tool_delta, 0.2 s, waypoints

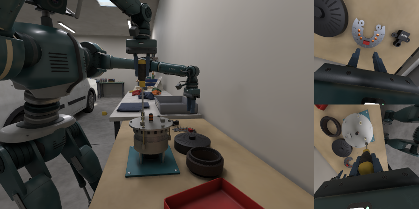R -58 -4 609, 0 100 2, -100 0 -4, 29. L 187 193 836, 0 100 0, -23 0 97, 38. Base. Camera 327, 0 19 98, 100 0 0

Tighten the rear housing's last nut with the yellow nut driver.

R501499497500501493471 L500500500 B500500500
